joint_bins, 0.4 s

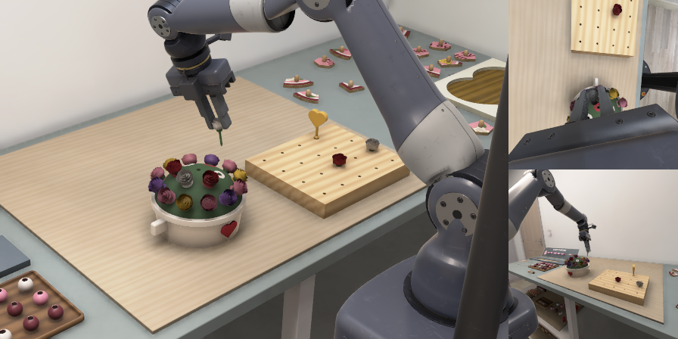R joints -9 51 55 -16 87 81, 594 21 184, -17 -31 -93, -91 -31 27, 20. Torso joints 530. Base. Camera -461 935 881, 63 -60 -50, -68 -74 3

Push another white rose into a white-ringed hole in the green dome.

114 165 62 140 180 125 32 128 128 128 128
